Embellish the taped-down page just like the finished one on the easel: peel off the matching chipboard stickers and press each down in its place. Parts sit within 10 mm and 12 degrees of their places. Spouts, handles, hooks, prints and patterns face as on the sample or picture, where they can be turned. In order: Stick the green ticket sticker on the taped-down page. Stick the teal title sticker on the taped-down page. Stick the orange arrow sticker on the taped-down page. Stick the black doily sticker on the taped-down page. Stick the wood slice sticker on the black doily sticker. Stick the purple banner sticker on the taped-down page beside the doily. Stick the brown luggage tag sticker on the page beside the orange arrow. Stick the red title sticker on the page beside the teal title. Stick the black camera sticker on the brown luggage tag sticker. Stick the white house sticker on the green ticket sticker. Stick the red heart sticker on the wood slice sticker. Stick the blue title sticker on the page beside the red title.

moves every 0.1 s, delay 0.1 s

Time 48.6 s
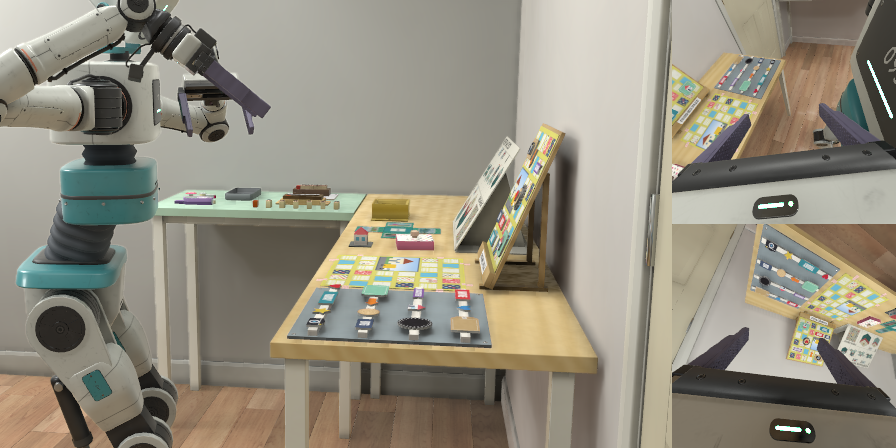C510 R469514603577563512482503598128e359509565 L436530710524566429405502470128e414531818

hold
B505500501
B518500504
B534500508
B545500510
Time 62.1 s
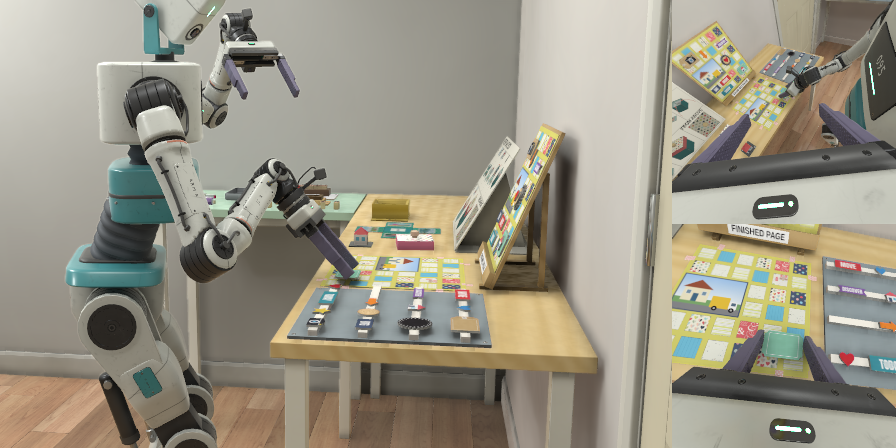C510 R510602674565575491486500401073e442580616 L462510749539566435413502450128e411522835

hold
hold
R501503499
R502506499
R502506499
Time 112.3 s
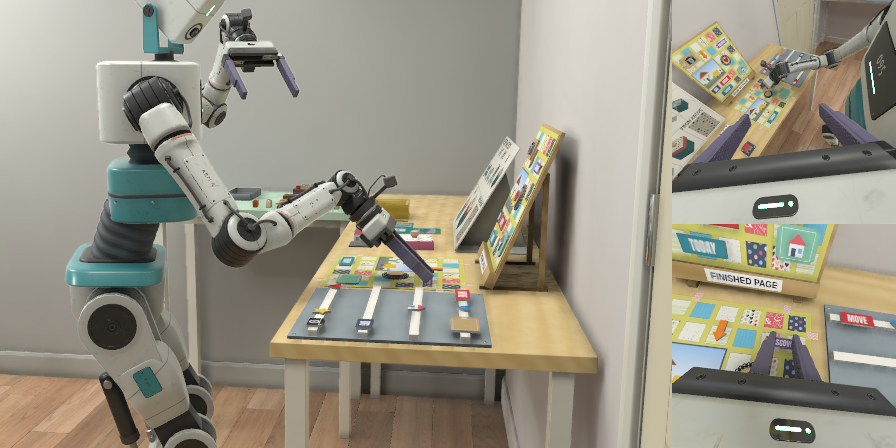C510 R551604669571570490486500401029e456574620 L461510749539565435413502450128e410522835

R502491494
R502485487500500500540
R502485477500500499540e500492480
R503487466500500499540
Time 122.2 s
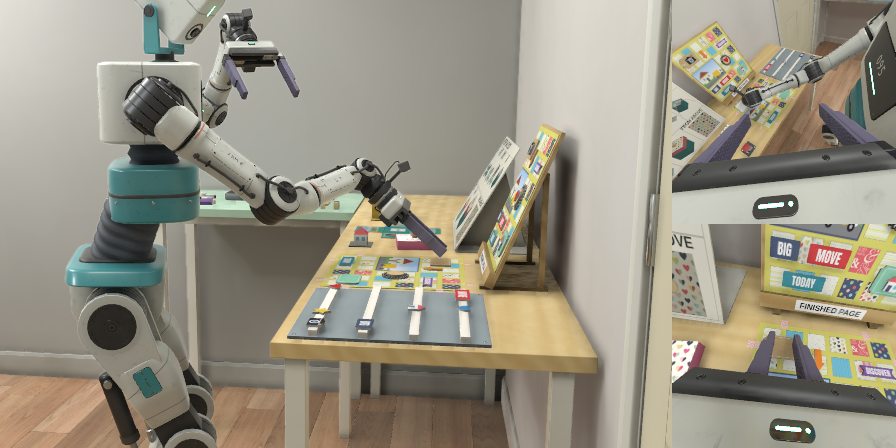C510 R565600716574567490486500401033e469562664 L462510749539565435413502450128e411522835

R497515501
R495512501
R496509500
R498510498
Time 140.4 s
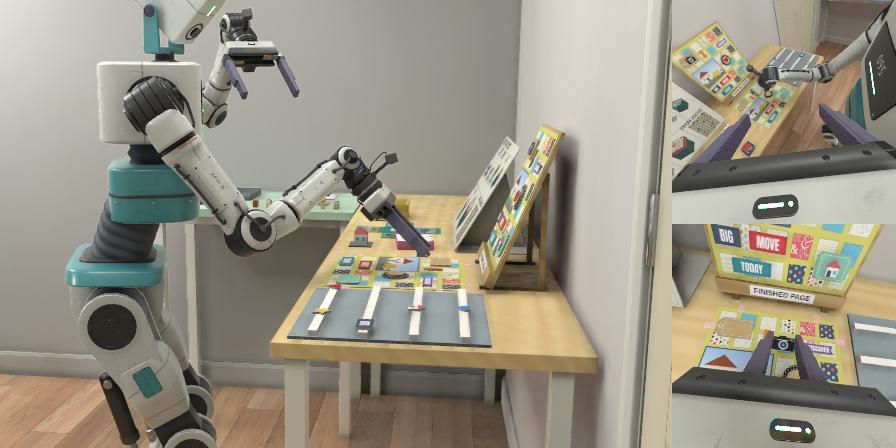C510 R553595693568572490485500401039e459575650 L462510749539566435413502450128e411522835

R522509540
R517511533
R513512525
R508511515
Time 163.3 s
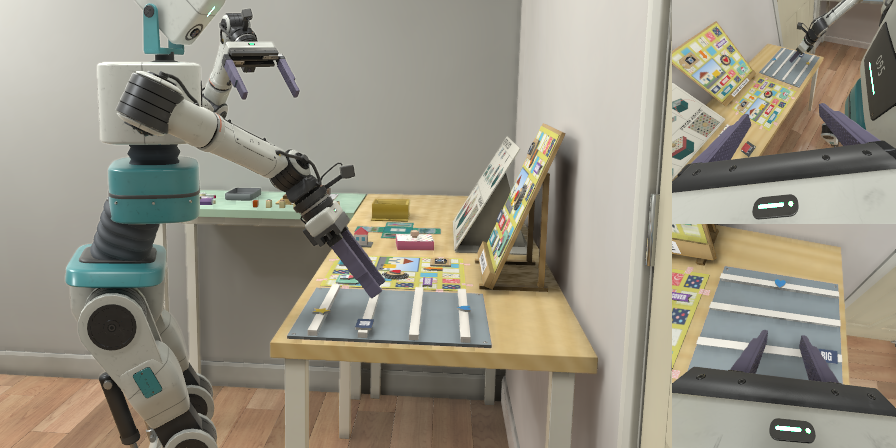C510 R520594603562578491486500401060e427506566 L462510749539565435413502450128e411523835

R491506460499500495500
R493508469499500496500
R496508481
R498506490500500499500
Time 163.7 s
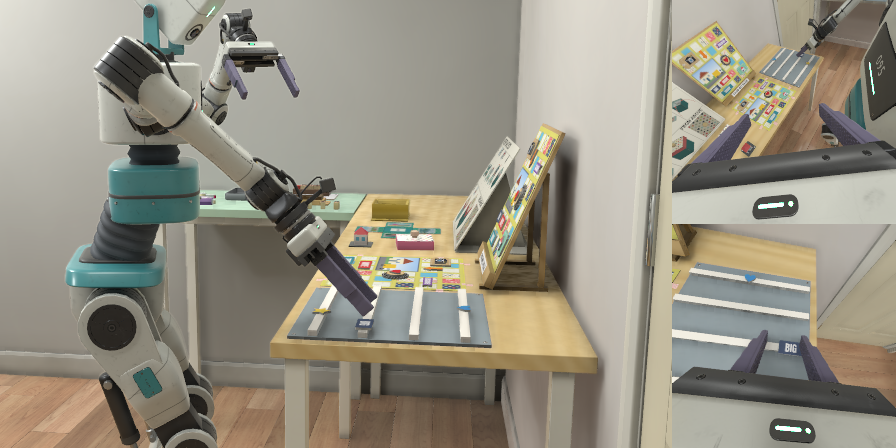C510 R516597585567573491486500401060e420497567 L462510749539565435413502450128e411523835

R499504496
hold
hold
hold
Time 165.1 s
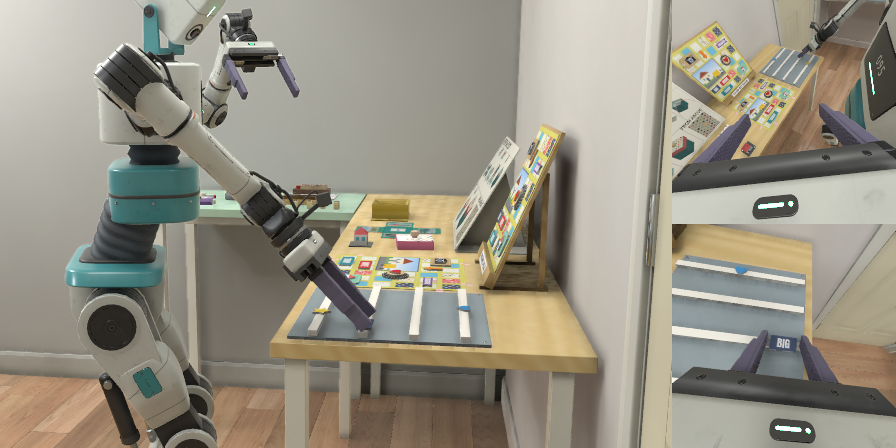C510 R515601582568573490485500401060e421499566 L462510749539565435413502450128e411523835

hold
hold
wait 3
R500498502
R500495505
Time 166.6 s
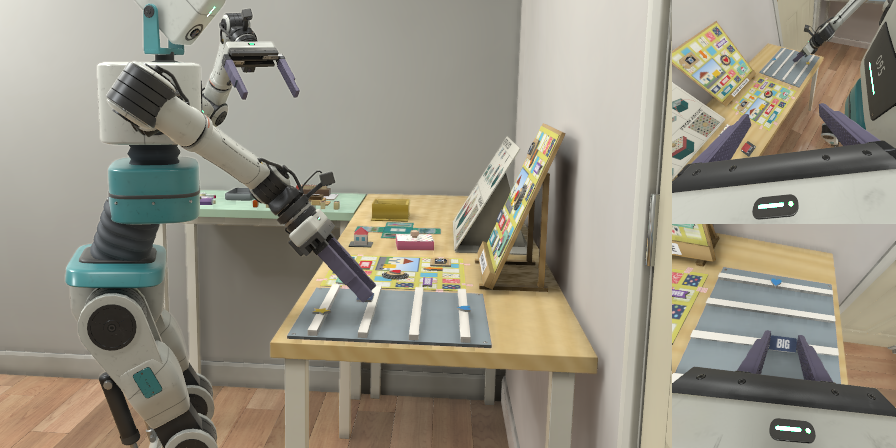C510 R516595606568573490486500401049e426508566 L462510749539566435413502450128e411523835

R503497552
R503498552
R503498551
R503498551e535546530
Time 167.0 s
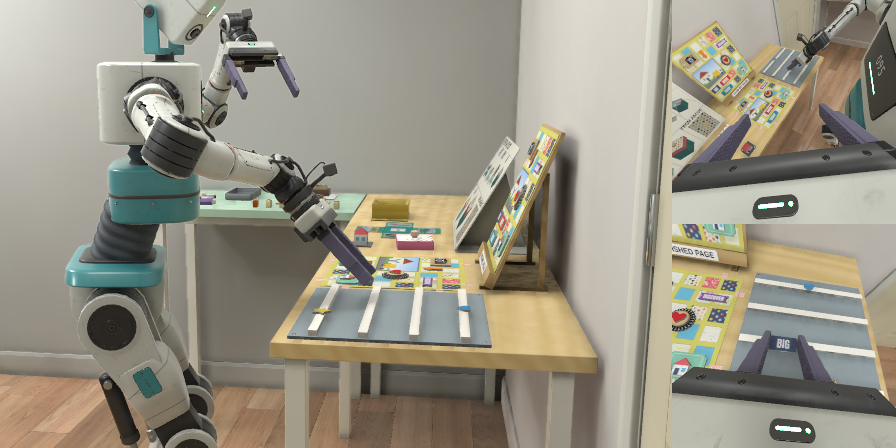C510 R518594629568573490486500401049e438529570 L462510749539566435413502450128e411523835

R503499551e535542537
R503500552e534539542
R502501552e531535546
R503501552e529529548
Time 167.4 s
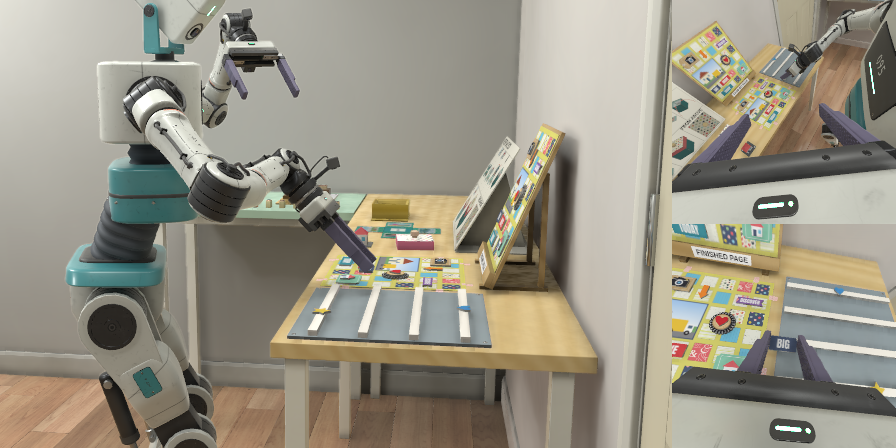C510 R519593652568573490486500401049e454548586 L462510749539566435413502450128e410522835

R503501552e526523550
R502501552e522519551
R502502552e519515551
R503503552e516511551
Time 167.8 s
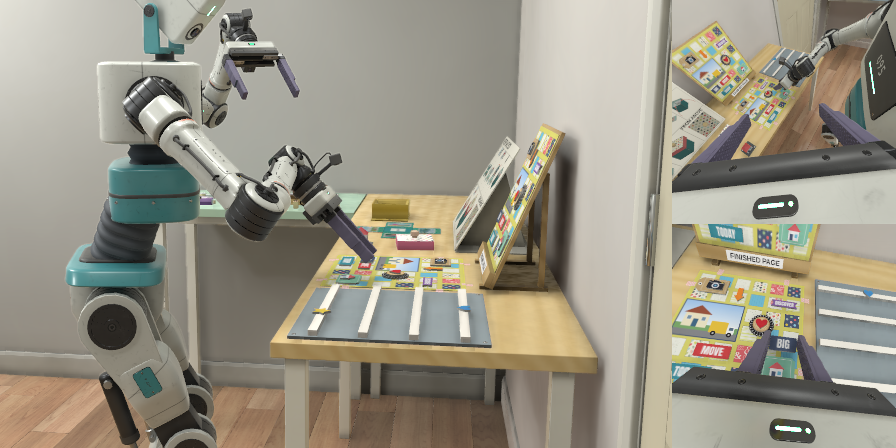C510 R520594674568573490485499401049e465559608 L462510749539566435413502450128e410522835

R503503552e513508551
R502504552e509505550
R502505552e506502549
R502506551e503500547
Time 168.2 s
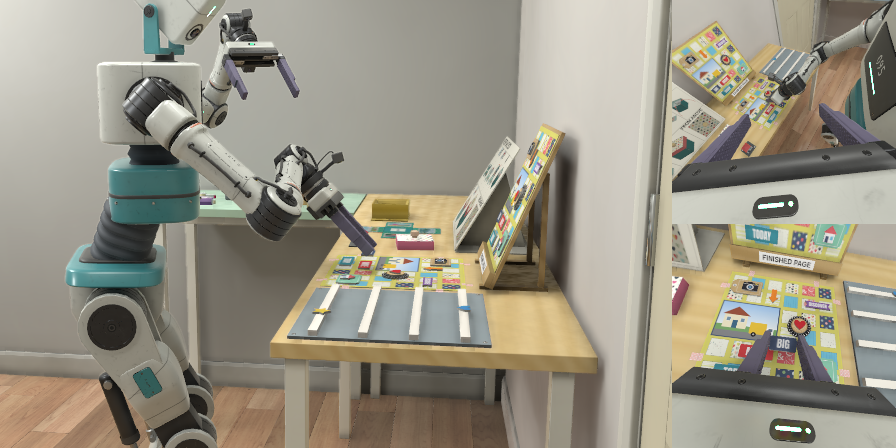C510 R522595697568573489485499401049e472563631 L462510749539566435413502450128e411522835

R502507549e500499545
R502508545e498498541
R502510537
R502511528
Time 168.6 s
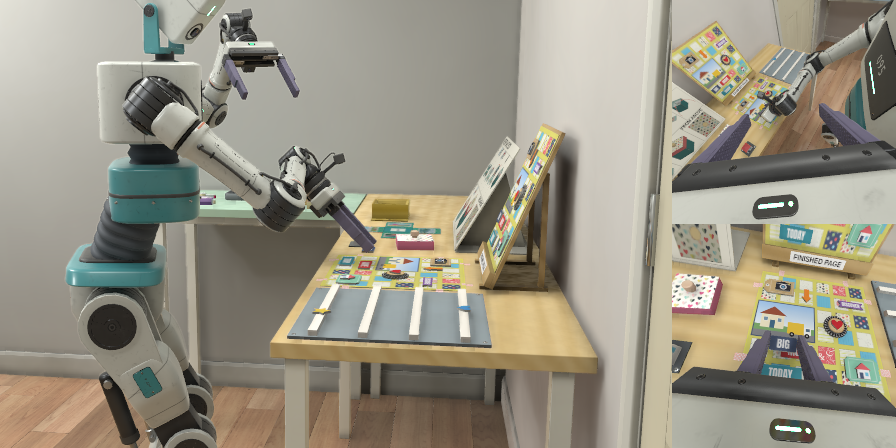C510 R523598719568573489485499401049e472562652 L462510749539566435413502450128e410522835

R501510516
R500508508
R500505502
hold
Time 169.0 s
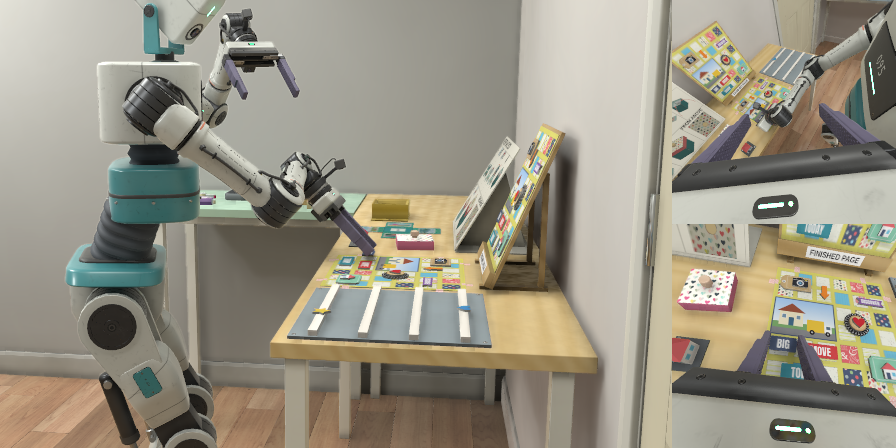C510 R523602727568573490485500401049e470562660 L462510749539566435413502450128e410522835

hold
hold
R500503501
R500506502
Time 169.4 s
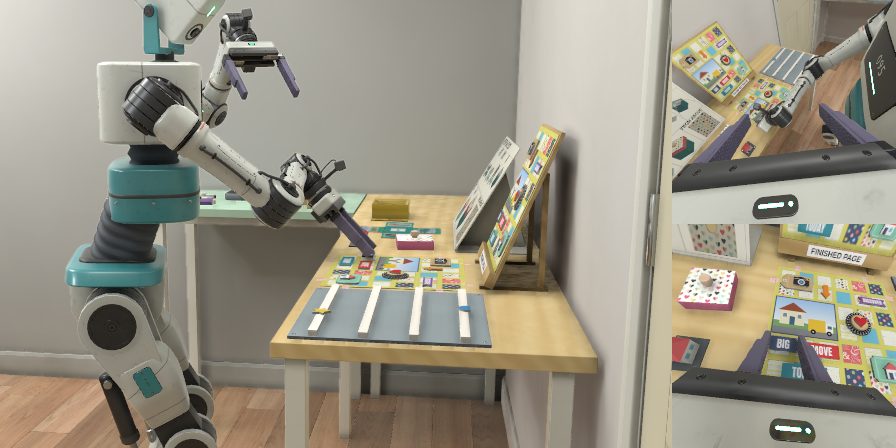C510 R523603727568573490486500401049e470563659 L462510749539565435413502450128e410522835

R500506502
R500505500500499500510
R500503500500499500507
hold
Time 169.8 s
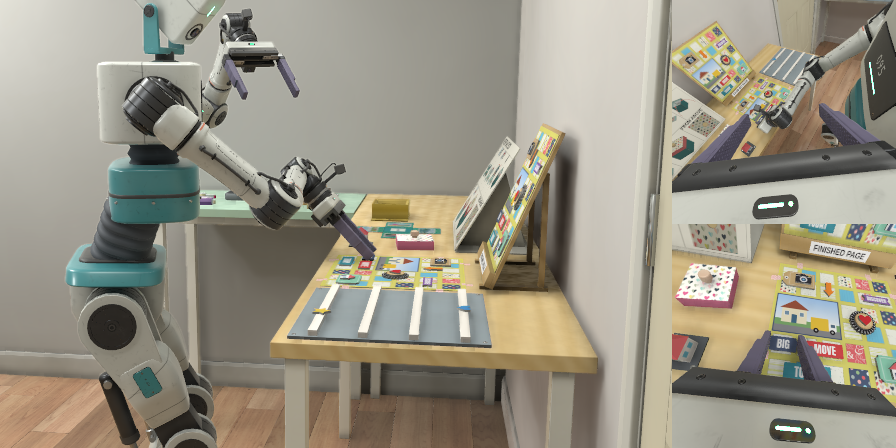C510 R523605728568573491486500401049e469563660 L462510749539565435413502450128e410522835

hold
hold
hold
hold
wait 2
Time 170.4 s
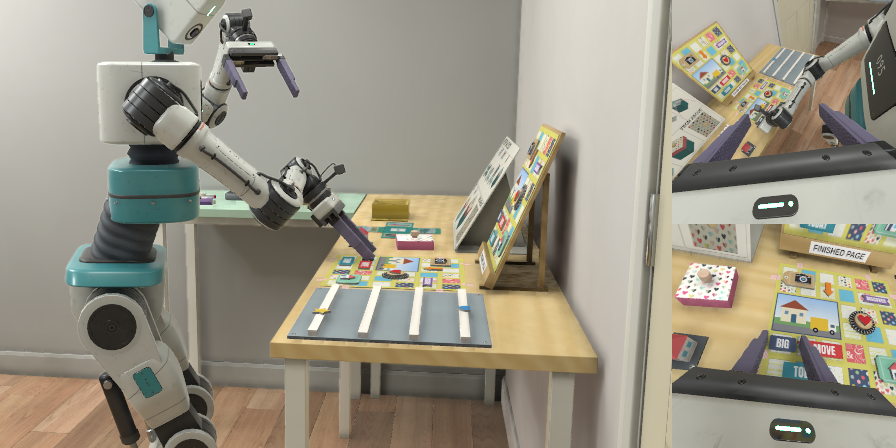C510 R523605727568573491486500401058e469563659 L462510749539566435413502450128e410522835

hold
hold
R500492499
R500484499500500500465
R501486500
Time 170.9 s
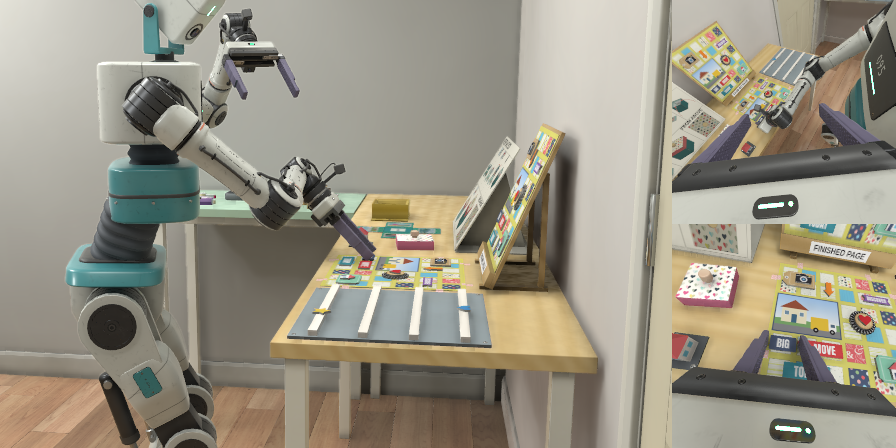C510 R523604728568573491487500401056e470563659 L462510749539565435413502450128e410522835

hold
hold
R500501500
R499506500
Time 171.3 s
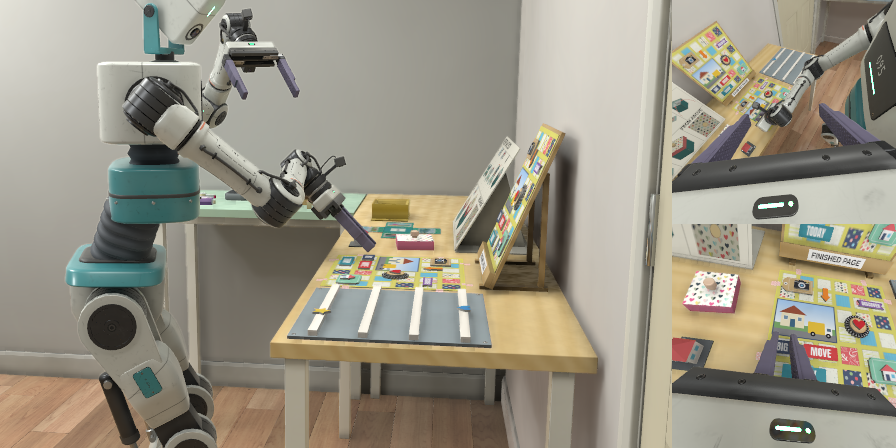C510 R523600728568573491487500401020e470562660 L462510749539565435413502450128e410522835

R499513500
R497515500
R495512501e498502500
R495510501
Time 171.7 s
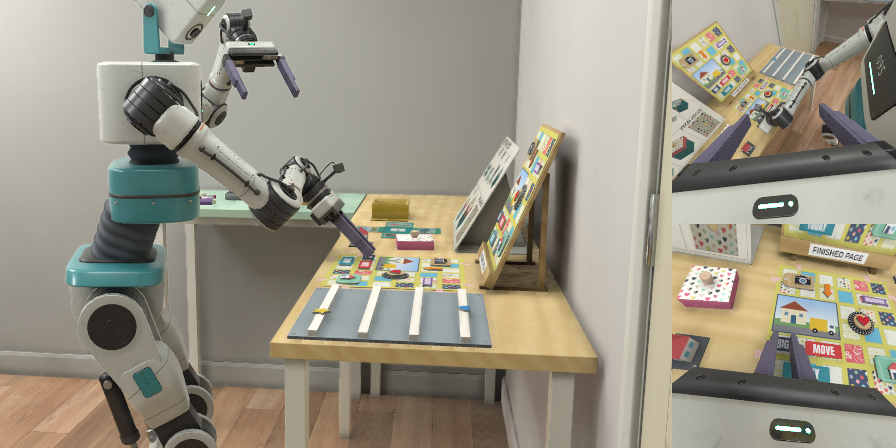C510 R523604727569572491486500401020e469564659 L462510749539565435413502450128e410522835

hold
hold
R499504500
R502497500
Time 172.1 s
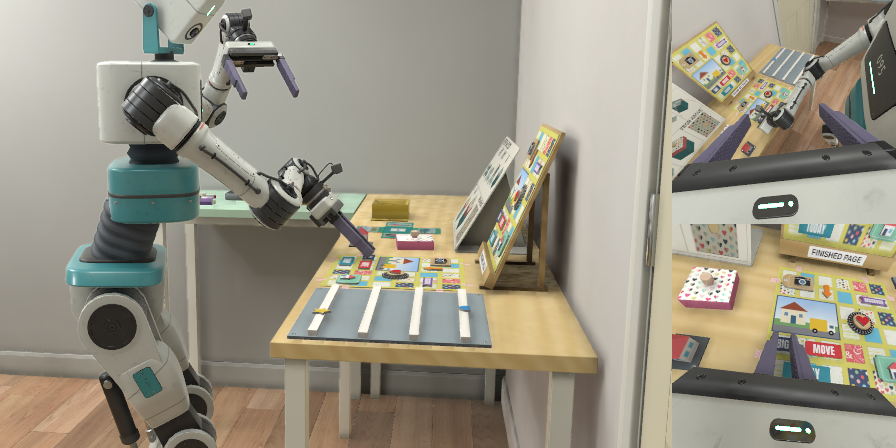C510 R523604727570571490486500401020e469563659 L461510749539565435413503450128e410522835

R502490499500500503500
R500482497500500502540
R497477493500500502540
R495472488501501502540
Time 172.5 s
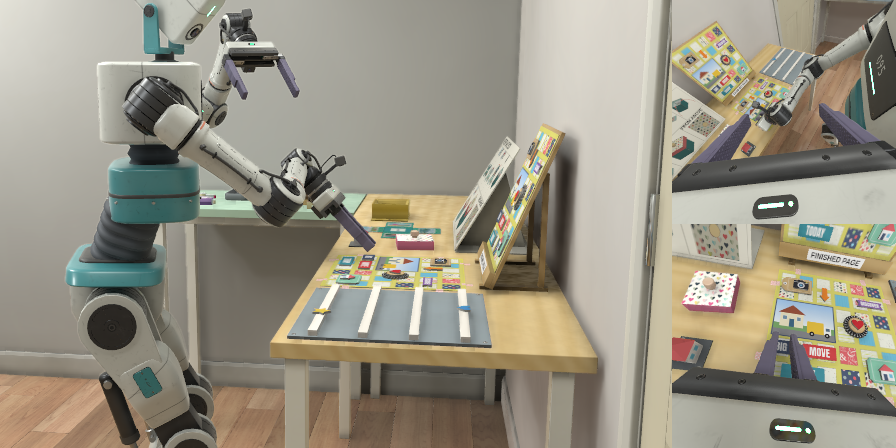C510 R523599727567573491487500401020e471562659 L462510749539565435413502450128e410522835

R492469481501501503540
R489469474500500505540e510493483
R488472471500500506540e514486478
R489477472500500506540e524469472
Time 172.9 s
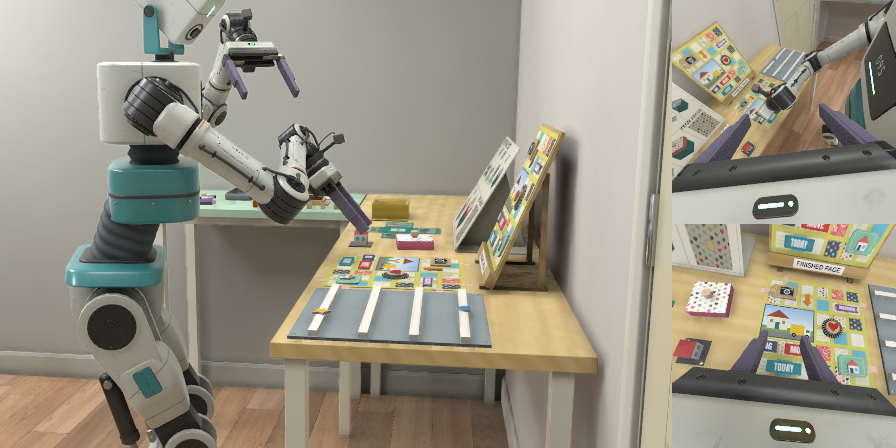C510 R519586718563577492487500401060e474559654 L462510749539565435413502450128e410523835

R490483476500501505540e525463472
R491488479500501504540e517470478
R494493485500501503500e509481485
R497496491e504491492
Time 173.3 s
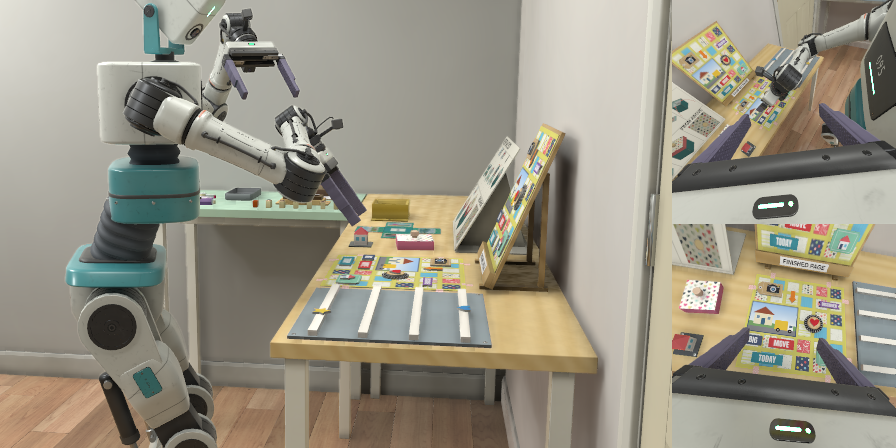C510 R515578708558581492486500401128e483547642 L462510749539565435413502450128e410522835

R498499496e502496497
R499500499500500501500
hold
hold
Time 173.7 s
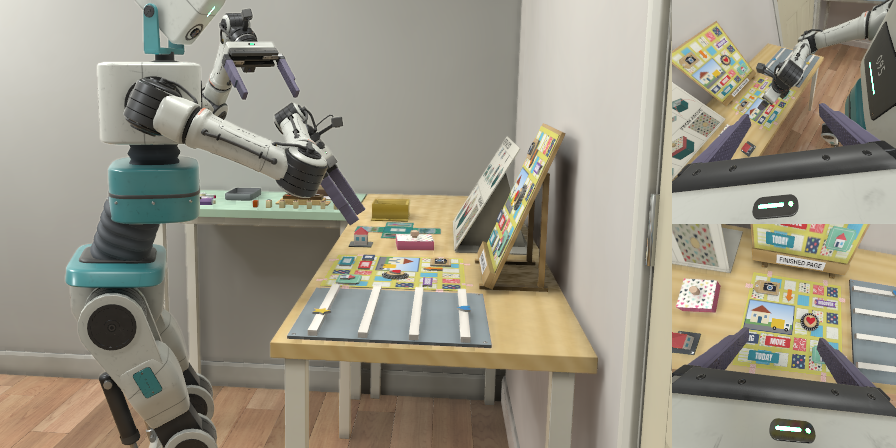C510 R514578706557582492486500401128e484544640 L462510749539565435413502450128e410522835

hold
hold
hold
hold
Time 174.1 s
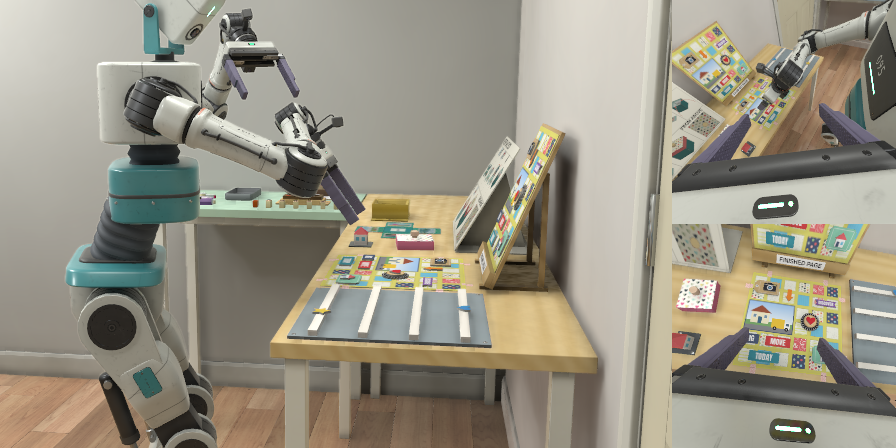C510 R514578706557582492486500401128e484544640 L462510749539565435413502450128e411522835

hold
hold
hold
hold
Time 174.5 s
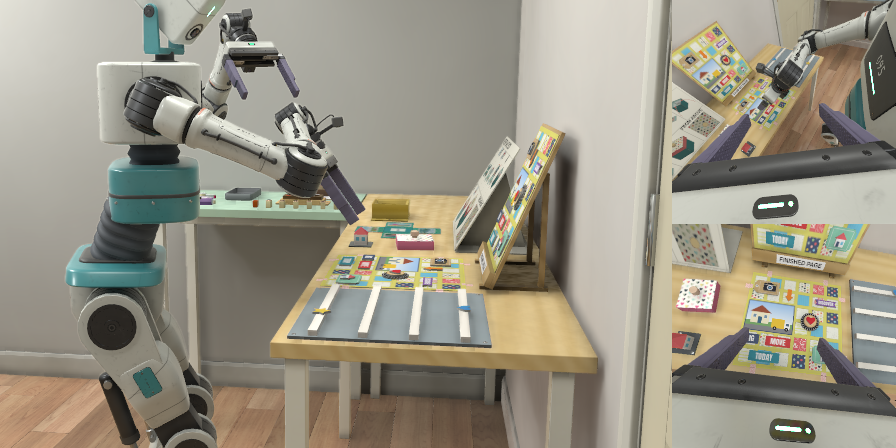C510 R514578706557582492486500401128e484544640 L462510749539565435413502450128e411522835

done
